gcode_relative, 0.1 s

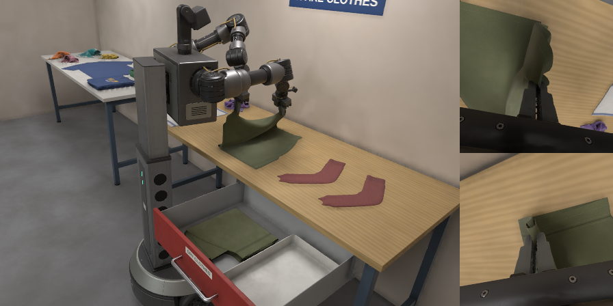R 665 75 305, 31 27 -91, 20 -96 -22, 5. L 325 -4 384, 6 21 -98, -21 96 20, 4. Base. Camera -493 -1484 968, 42 79 -44, 89 -45 4

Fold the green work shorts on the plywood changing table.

T1 G91 G1 X0.6 Y-2.5 Z-1.2 A0.0 B0.0 C0.0 S0.0
T2 G91 G1 X0.7 Y-3.9 Z-2.6 A-0.5 B0.0 C0.0 S0.0
